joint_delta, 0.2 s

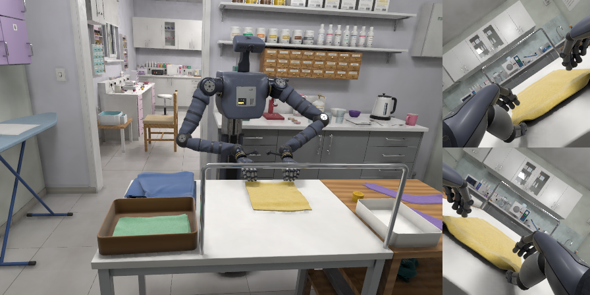R joints 12 30 -64 109 -51 -65 90, 486 -84 34, 61 3 -79, 79 -6 61, 38, tips 15 20 124, 21 74 125, 4 73 125, -13 73 122, -27 76 109. L joints 50 43 -105 106 -45 -56 118, 518 92 34, 57 -24 -78, -76 21 -62, 38, tips 15 -20 124, 21 -73 125, 4 -74 126, -13 -74 121, -28 -76 109. Torso joints 744. Base. Camera 1665 -623 614, -91 28 -31, 28 96 4

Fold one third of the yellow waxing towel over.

R493499501520510482481499t500500500i500500500m500501500r500500500l500500500 L508512498527533501476499t500500500i500500500m500500500r500501500l500500500 B500500500
